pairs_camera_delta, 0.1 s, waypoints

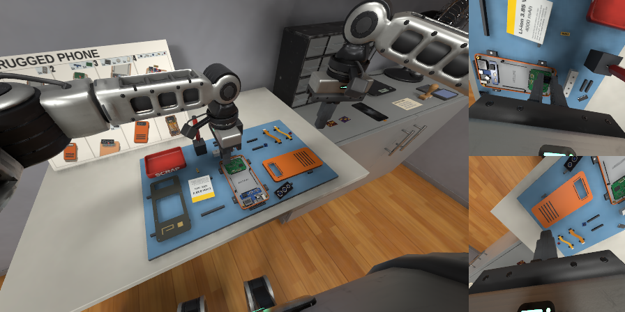R 223 -86 438, 0 67 74, -100 2 -1, 0. L -26 3 478, 0 68 74, -38 -68 62, 14. Base. Head -15 47. Camera 405, 0 -68 -74

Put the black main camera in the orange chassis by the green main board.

R: position x=+0 y=+0 z=-1 grip=+1 | L: position x=+6 y=+1 z=+4 rotation rx=+0.0 ry=-0.6 rz=-0.7 grip=-4 | base forward=+0 left=+0 turn_left=+0.0 | head pan=-0.1 tilt=+0.0
